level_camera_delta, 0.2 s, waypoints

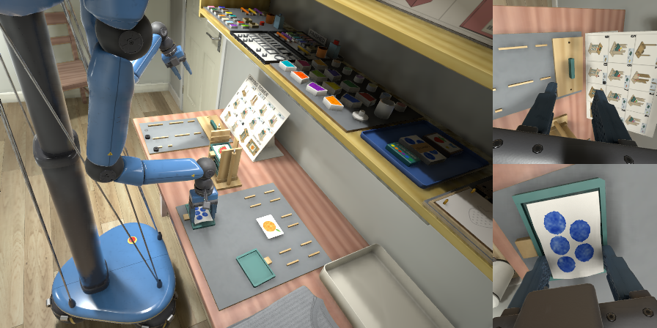R -13 922 759, 5 99 -12, 93 0 37, 70. L -184 645 1363, 47 85 24, 84 -51 16, 46. Base. Camera 954, 11 64 76, 99 -17 0

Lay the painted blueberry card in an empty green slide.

R500500500500500500506 L500500500 B500500500
